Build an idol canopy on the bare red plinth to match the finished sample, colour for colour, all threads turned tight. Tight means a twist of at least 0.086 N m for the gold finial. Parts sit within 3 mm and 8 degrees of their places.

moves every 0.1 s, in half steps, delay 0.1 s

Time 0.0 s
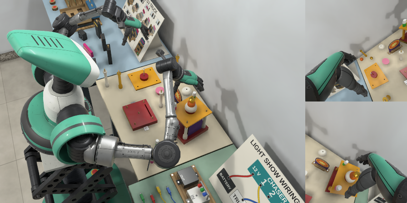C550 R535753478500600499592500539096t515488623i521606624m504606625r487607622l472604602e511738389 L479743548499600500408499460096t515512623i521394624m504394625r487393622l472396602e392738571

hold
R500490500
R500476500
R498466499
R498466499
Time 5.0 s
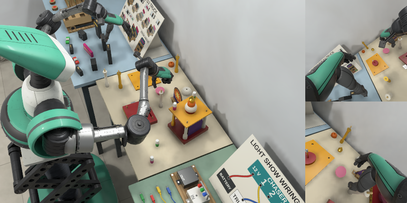C550 R510793525500600499585501553057t515511624i524583626m506584625r490540566l479539560e483752426 L457743554499600500408499461096t515512623i521394624m504394625r487393622l472396602e370738578

R500538523501498498500r500500501
R500520511
R499506504
hold
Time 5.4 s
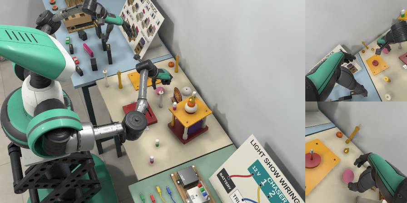C550 R509802531500600499584500555058t515511625i524583626m506584625r490540566l478539560e480754431 L457743554499600500408499461096t515512623i521394624m504394625r487393622l472396602e370738578

hold
R499522497500498500500
R499544497
R499548496
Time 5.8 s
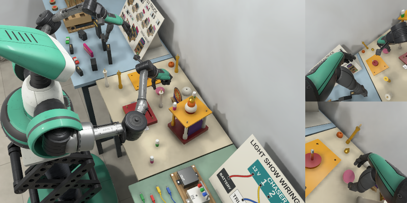C550 R509804531500600499583500555058t515511625i524583626m506584625r490540566l478539560e480755431 L457743554499600500408499461096t515512623i521394624m504394625r487393622l472396602e370738578

R499536497
R500520500
hold
hold
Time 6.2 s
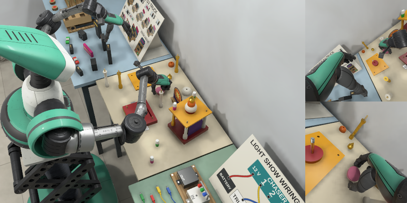C550 R509812530500600499583500555058t515511625i524583626m506584625r490540566l478539560e479758431 L457743554499600500408499461096t515512623i521394624m504394625r487393622l472396602e370738578

hold
R501500498
Rt500503500i500497500m500497500
Rt500505500i500495500m500495500
Rm500495500
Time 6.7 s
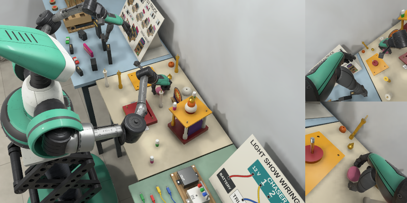C550 R509812530500600499583500555055t515512625i524582626m506583625r490540566l478539560e479758431 L457743554499600500408499461096t515512623i521394624m504394625r487393622l472396602e370738578

Rt500504500i500495500m500495500
Rt500504500i500495500m500495500
Rt500504500i500494500m500495500
Rt500499500i500499500m500495500
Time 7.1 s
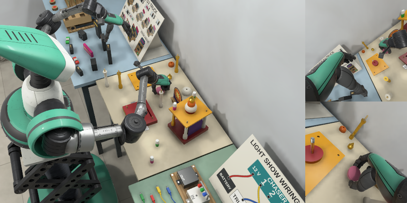C550 R509812530500600499583500555045t515516625i524576626m506576625r490540566l478539560e479758431 L457743554499600500408499461096t515512623i521394624m504394625r487393622l472396602e370738578

Rt500503499i500498499m500499499r500500499
Rt501510499i499496499m500497499r500501498l500500498
Rt501517497i499493498m500495498r500500497l501500497
R498496499t501517497i499492499m500493498r500500497
R494478498500498500500i499491499m500492498r500500497l501501497
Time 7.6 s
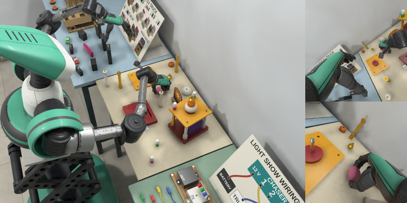C550 R509812530500600499583500555043t515517624i524575625m506575625r490540564l479539558e479758431 L457743554499600500408499461096t515512623i521394624m504394625r487393622l472396602e370738578

R489460496500494500500r500500497e508494490
R467452486500490500500r500500497l500500498
R439456474499488502500r500500497l500500498
R422464462500486500500
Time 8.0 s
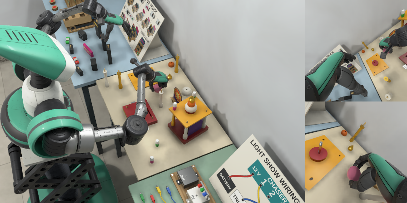C550 R504804528501600500580500560042t515517624i524574625m506575625r490540561l479540555e481757428 L457743554499600500408499461096t515512623i521394624m504394625r487393622l472396602e370739578

R415474453500482500500r500501497l500501498
R422478440499482502500
R435480426497482501500l500501498e510504429
R457482412497482501500r499501498l500501498e509502414
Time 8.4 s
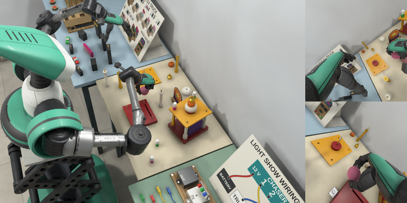C550 R487798517501600501572499569042t515517624i524574626m506575625r490541558l479541553e484757416 L457743554499600499408499461096t515512623i521394624m504394625r487393622l472396602e370739578

R477484403499484502500e505496402
R488496404499484502500
R494510415497484501500r500502499
R496528446497488501500
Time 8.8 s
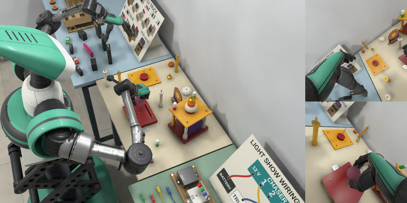C550 R482796497501600501563499578042t515517624i524574626m506575625r490541556l478542551e485756396 L457743554499600500408499461096t515512623i521394624m504394625r487393622l472396602e370738578

R499538474499494502500
R499526491499496502500
hold
hold
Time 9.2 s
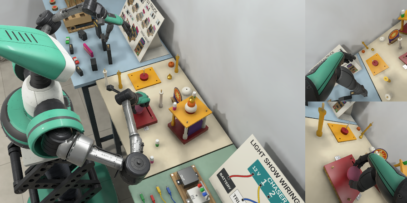C550 R482801491501600500559500581042t515517624i524574626m506575625r490543556l478542551e483757386 L457743554499600500408499461096t515512623i521394624m504394625r487393622l472396602e370738578

R500500500
R500502500
R500506500501500503500
R501510498504500506500
R501512498
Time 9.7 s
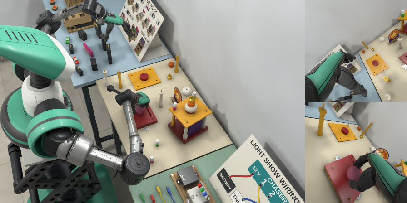C550 R482803491499600501559500581042t515517624i524574626m506575625r490543556l478542551e483758386 L457743554499600500408499461096t515512623i521394624m504394625r487393622l472396602e370738578

R501512498
R500508500
hold
hold
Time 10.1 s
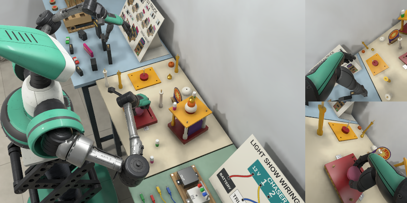C550 R482805491498600502559500581042t515517624i524574626m506575625r490543556l478542551e483759385 L457743554499600500408499461096t515512623i521394624m504394625r487393622l472396602e370738578

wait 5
R500506500
R500514500
R498510499
hold
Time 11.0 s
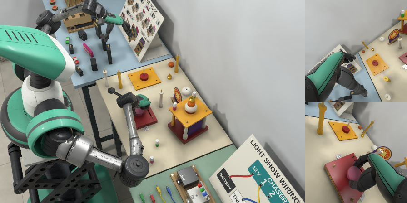C550 R482806491498600502559500581042t515517624i524574626m506575625r490543556l478542551e482759385 L457743554499600500408499461096t515512623i521394624m504394625r487393622l472396602e370738578

hold
R500500500t501512499i499493499m500494499
Rt500504500i500498500m500498500
Rt500499500i500501500m500501500
Rt500499500i500502500m500501500
Rt500498500i500502500m500502500
Rt500498500i500502500m500503500
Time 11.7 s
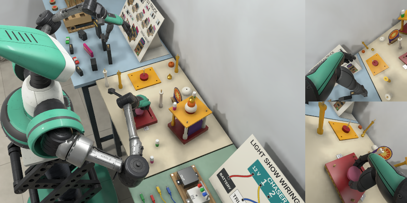C550 R482807491498600502559500581046t515515624i524576626m506576625r490543556l478542551e482760385 L457743554499600500408499461096t515512623i521394624m504394625r487393622l472396602e370738578

Rt500495500i500506500m500505500r500499501l500499501
Rt500497500i500505500r500499502
Rm500503500r500498506l501498505
Rr500499504l501499504
Rr500497505l501498504
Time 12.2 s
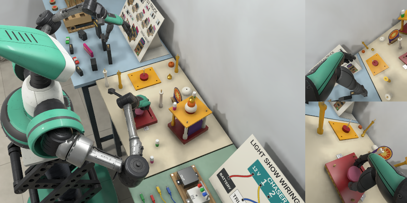C550 R482807491498600502559500581055t515512624i524582626m507581625r490542558l478540553e482760385 L457743554499600500408499461096t515512623i521394624m504394625r487393622l472396602e370738578

Rr500498504l501499503
R500498500
Rl500500502
R500496500r500501501
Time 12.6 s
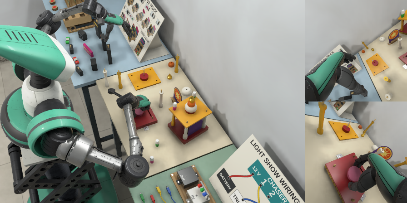C550 R482807491498600502559500581055t515511624i524582626m507582625r490539564l479539557e482760385 L457743554499600500408499461096t515512623i521394624m504394625r487393622l472396602e370738578

R500482500r500501501l500500501
R506468500501502498500r500501501l500500501
R529464496501508498500r500501501
R557464490500516500500
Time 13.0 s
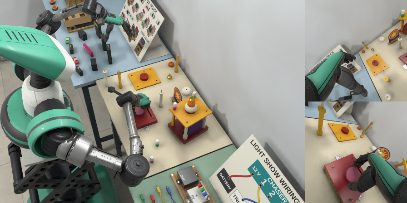C550 R483803491498600502560499580055t515511624i524582626m507582625r490540565l479539559e483758385 L457743554499600500408499461096t515512623i521394624m504394625r487393622l472396602e370738578

R577462487499520502500r500500501
R585458488497522501500
R589454496498522499500
R587454506499524497500
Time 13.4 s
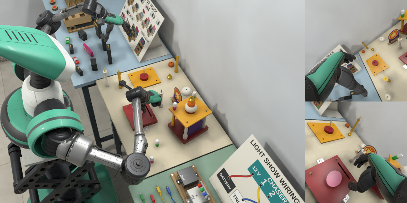C550 R498795489498600501570500571055t515511624i524582626m507582625r490540566l478539559e484753384 L457743554499600500408499461096t515512623i521394624m504394625r487393622l472396602e370738578

R582454521499524497500
R576452536498522499500
R570454553498522499500
R563458563499524497500
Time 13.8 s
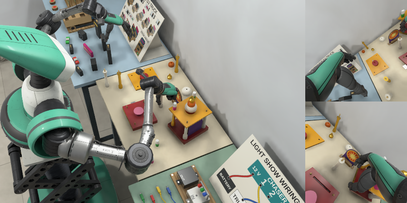C550 R516785493499600500582501558055t515511624i524582626m507582625r490540566l478539559e487748394 L457743554499600500408499461096t515512623i521394624m504394625r487393622l472396602e370738578

R557470565499522497500
R551488561499520497500
R534512542499516497500
R515528522501510496500
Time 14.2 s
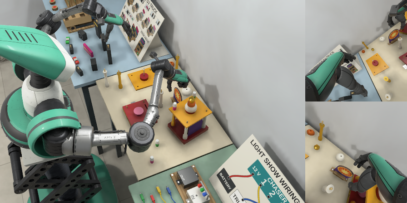C550 R529779506499600499590502544055t515511624i524582626m507582625r490540566l478539559e488743413 L457743554499600500408499461096t515512623i521394624m504394625r487393622l472396602e370738578

R506522508
R500508500501502498500
R498502499
hold
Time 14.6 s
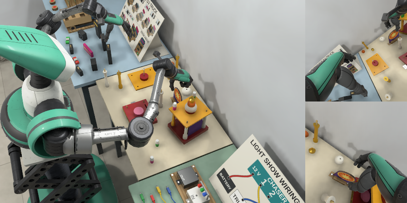C550 R531783509500600499592501539055t515511624i524582626m507582625r490540566l478539559e487744417 L457743554499600500408499461096t515512623i521394624m504394625r487393622l472396602e370738578

hold
hold
R500524500t500506500i500494500m500494500
R500546500500498500500t500511500i500489500m500489500
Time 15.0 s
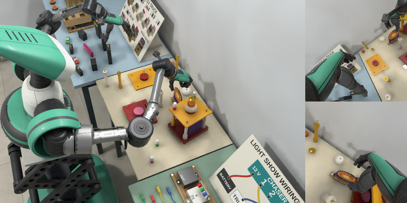C550 R531783510500600499592500539055t515511624i524582626m507582625r490540566l478539559e487744417 L457743554499600500408499461096t515512623i521394624m504394625r487393622l472396602e370738578

R498548499t500512500i500488500m500488500
R501538498t500511500i500488500m500488500
R500522500t500509500i500494500m500495500
Rt500503500i500495500m500495500
